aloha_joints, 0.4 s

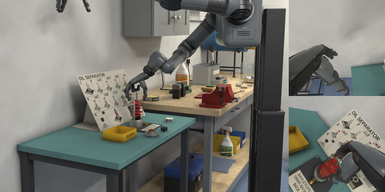R joints 36 34 -71 101 7 -75 86, 546 -30 151, 0 1 -100, 100 -9 0, 61, tips 17 6 123, 27 84 124, 6 84 124, -13 40 61. L joints 85 39 -43 55 55 -82 27, 798 216 580, 0 2 -100, -100 -1 0, 96, tips 17 13 122, 29 -106 123, 6 -107 125, -18 -107 121. Torso joints 889. Base. Camera 445 1897 502, 3 -98 -17, -100 -3 0
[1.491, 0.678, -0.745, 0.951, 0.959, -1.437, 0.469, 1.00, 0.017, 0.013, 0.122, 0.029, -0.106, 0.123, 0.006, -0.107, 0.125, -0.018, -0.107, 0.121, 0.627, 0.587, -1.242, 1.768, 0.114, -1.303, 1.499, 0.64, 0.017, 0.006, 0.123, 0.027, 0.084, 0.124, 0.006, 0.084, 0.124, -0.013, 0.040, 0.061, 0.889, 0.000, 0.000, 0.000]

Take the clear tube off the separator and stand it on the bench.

[1.489, 0.679, -0.745, 0.954, 0.959, -1.437, 0.469, 1.00, 0.017, 0.013, 0.122, 0.029, -0.106, 0.123, 0.006, -0.107, 0.125, -0.018, -0.107, 0.121, 0.685, 0.638, -1.176, 1.928, 0.213, -1.444, 1.459, 0.48, 0.018, 0.019, 0.123, 0.027, 0.078, 0.124, 0.006, 0.078, 0.123, -0.013, 0.041, 0.058, 0.890, 0.000, 0.000, 0.000]
